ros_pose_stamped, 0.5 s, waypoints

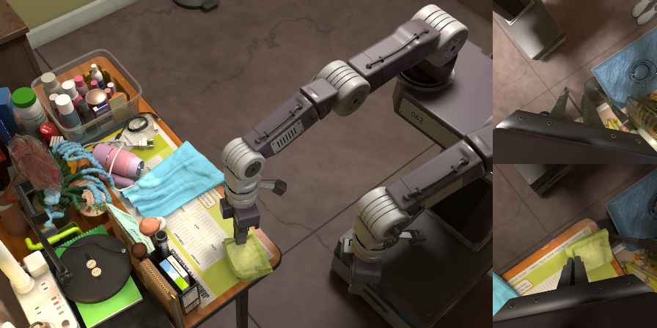R 628 -204 757, 11 8 -99, 40 91 12, 4. L 550 60 863, 0 0 -100, 77 64 0, 30. Camera 1012 257 1905, -38 -43 -82, -76 65 0
right_pose: {position: {x: 0.6280, y: -0.2043, z: 0.7574}, orientation: {x: 0.205, y: 0.976, z: 0.052, w: 0.046}}
right_gripper: {position: 0.0043}
left_pose: {position: {x: 0.5500, y: 0.0605, z: 0.8635}, orientation: {x: 0.423, y: 0.906, z: 0.000, w: 0.000}}
left_gripper: {position: 0.0305}

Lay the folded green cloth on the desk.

right_pose: {position: {x: 0.6136, y: -0.2565, z: 0.8381}, orientation: {x: 0.154, y: 0.987, z: -0.019, w: 0.051}}
right_gripper: {position: 0.0000}
left_pose: {position: {x: 0.5500, y: 0.0608, z: 0.8633}, orientation: {x: 0.423, y: 0.906, z: 0.000, w: 0.000}}
